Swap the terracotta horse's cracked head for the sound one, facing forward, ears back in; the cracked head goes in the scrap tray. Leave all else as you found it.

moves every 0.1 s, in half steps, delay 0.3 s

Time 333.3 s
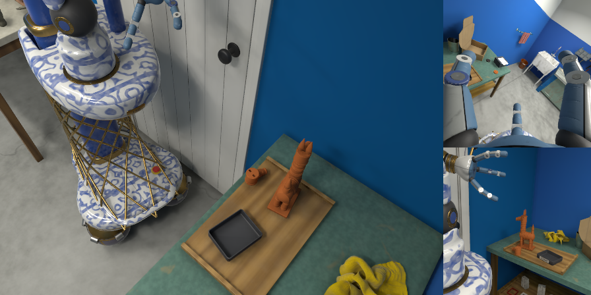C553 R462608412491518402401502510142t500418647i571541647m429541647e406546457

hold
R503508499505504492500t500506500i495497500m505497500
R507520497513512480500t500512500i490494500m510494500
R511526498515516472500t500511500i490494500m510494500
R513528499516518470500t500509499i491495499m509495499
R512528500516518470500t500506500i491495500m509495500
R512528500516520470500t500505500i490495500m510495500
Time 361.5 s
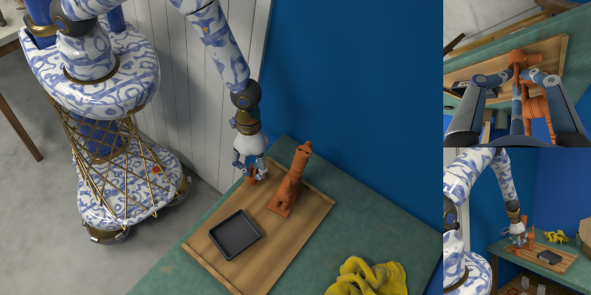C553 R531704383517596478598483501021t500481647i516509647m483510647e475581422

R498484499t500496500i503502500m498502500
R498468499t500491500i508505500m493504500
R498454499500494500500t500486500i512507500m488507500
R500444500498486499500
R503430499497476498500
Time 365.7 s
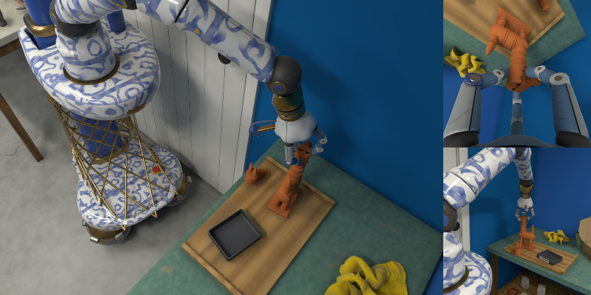C553 R557672376535594495548487587034t500476646i522512646m476513646e463582403

R500486500
R500474500500502500500
R495466497500506500500
R488464490500514500500
R467472474500524500500
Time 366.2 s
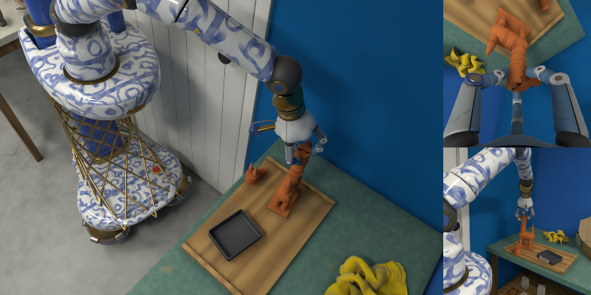C553 R557670376535594495549487586034t500477646i522512646m477514646e463581404

R447484457500534500500
R432498443500538500500
R426508437500538500500
R425520436500538500500
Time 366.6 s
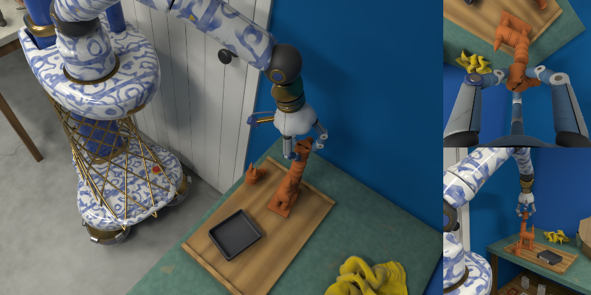C553 R552664372534594490560487579034t500477646i522512646m477514646e459575406

R423530435500540500500
R425544439500540500500i485494494
R430556442499538502500
R438570449499538502500
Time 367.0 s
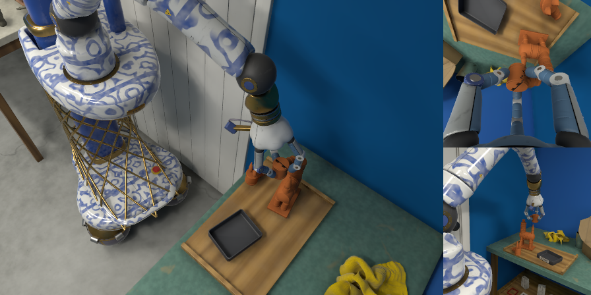C553 R536667358530593481580487559034t500477646i522512646m477514646e454571406

R447582457500538500500
R461590468500538500500
R472592477500536500500
R486580489499530502500
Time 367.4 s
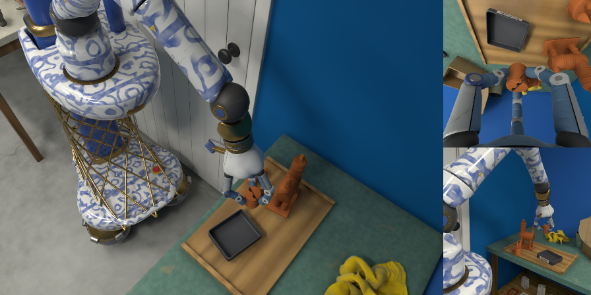C553 R522680346523594473593487534034t500477646i522512646m477514646e456575403

R494562494499522502500
R500534500
hold
R499498502500500500500
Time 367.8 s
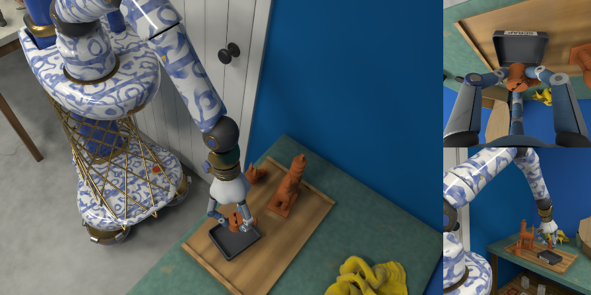C553 R516698342516594469599487511034t500477646i522512646m477513646e465584402

hold
hold
hold
hold
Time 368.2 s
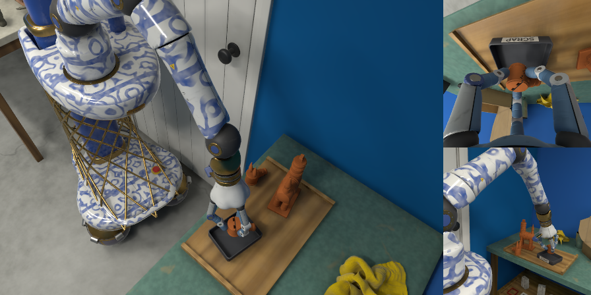C553 R516701342515594468599487508034t500477646i522512646m477513646e466585402

R498510499504502500500
R498520499506502502500
R500526500506502502500
R502524501
R499524502
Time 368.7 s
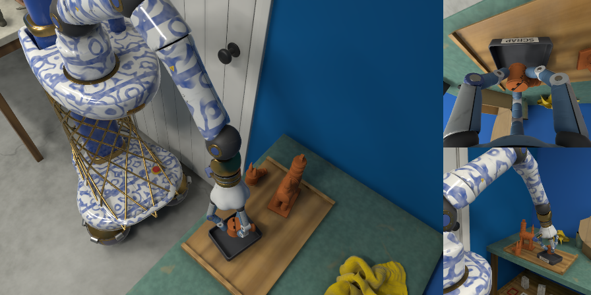C553 R516703342514595470599488507034t500477646i522512646m477513646e466587401

R498522499
R500522500i484495494
R500520500
R499514502
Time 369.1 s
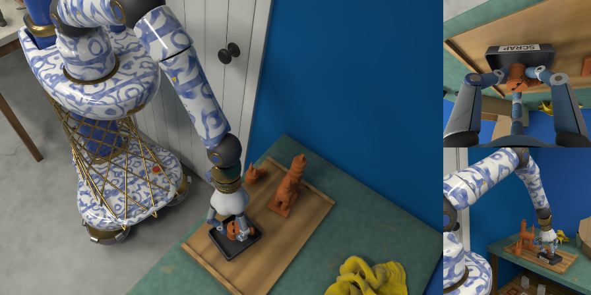C553 R516709342513595472599488506034t500477646i522512646m477513646e467591399

R500504500
hold
hold
Rt500507498i489495496m511495496
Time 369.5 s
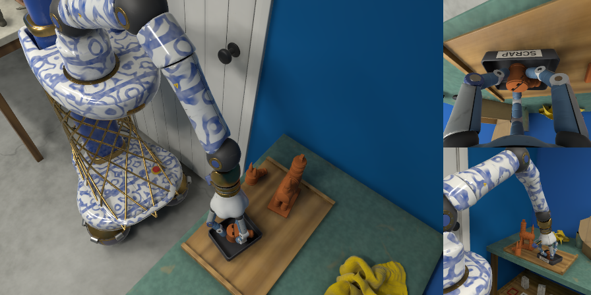C553 R516711342513595471599488506034t500477646i522513646m476513646e468592399

Rt500502499i496498499m504498499
Rt500499500i501500500m499500500
Rt500499500i501501500m499500500
Rt500498500i501501500m499501500
Rt500498500i502501500m499501500
Rm499501500
R500500500
Rt500498500
Rt500498500m501500500
Rt500498500
hold
Rt500499500
R500496500t500497500i503501500m498501500
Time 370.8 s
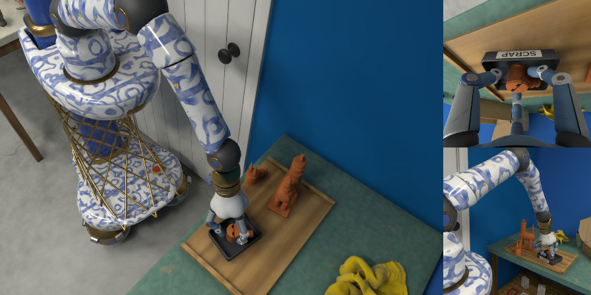C553 R516712342513595471599488506042t500471646i525515647m474515647e468593399

R500484500t500495500i505502500m496502500
R500470500
R499456502500496500500t500497500
R502446508500490500500
R509436531499482502500
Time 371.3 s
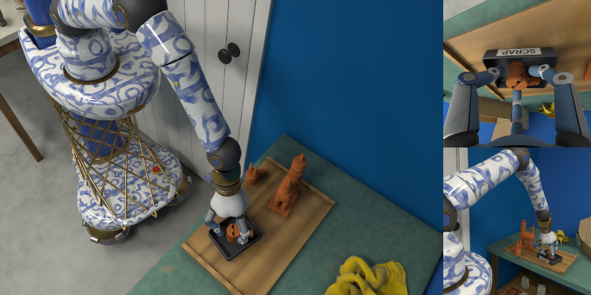C553 R516708342514595471599488506050t500467647i529516647m471517647e467590399

R519432557499476502500
R525442580499474502500
R531458593499472502500
R535474602499472502500
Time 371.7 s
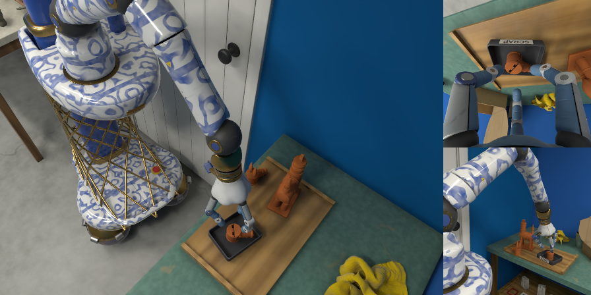C553 R518695348516595472598488518053t500465647i530517647m470517647e463580404

R535486605499472502500
R535496602499472502500
R531506593501474503500
R523514569501478503500
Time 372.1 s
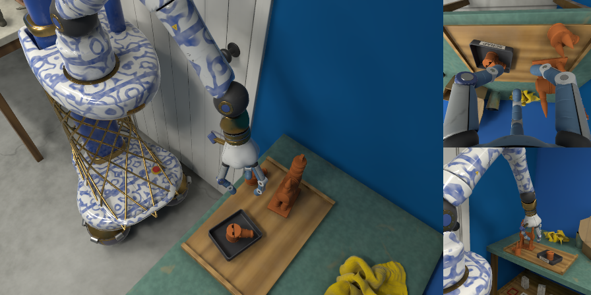C553 R525689369521594475592489538053t500465647i530517647m470517647e463572414

R514516542499484502500
R507512519500490500500
hold
R500500500
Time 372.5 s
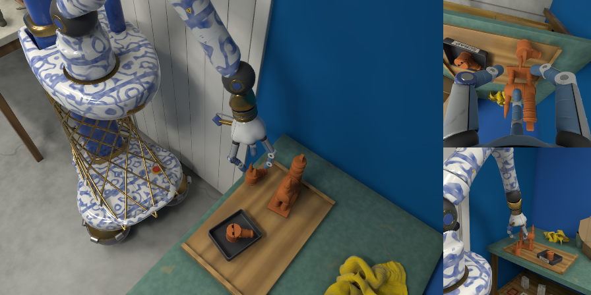C553 R530691384523595478585491552053t500465647i530517647m470517647e466571420

hold
hold
hold
hold
R498516499t500501500i498499500m501499500
